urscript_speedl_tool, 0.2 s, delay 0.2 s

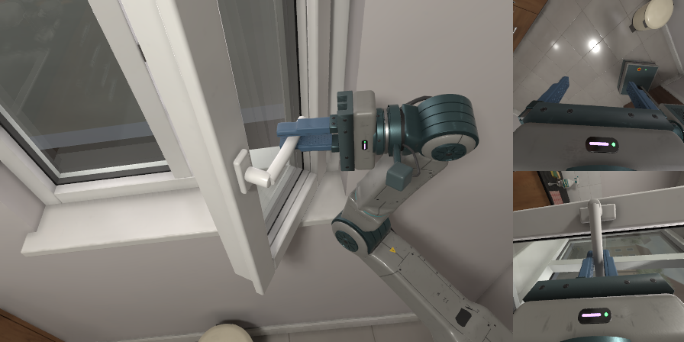R -7 402 379, -99 9 13, -8 -100 4, 17. L -452 730 -250, 0 100 0, 67 0 74, 110. Camera 1969, -10 78 62, 99 13 0

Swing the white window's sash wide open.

speedl(in_tool([0.023, -0.011, -0.107, 0.02, 0.42, -0.04]), a=5) # right
rq_move(254) # right
speedl(in_tool([-0.002, 0.000, -0.001, 0.00, 0.00, 0.00]), a=5) # left
rq_move(0) # left
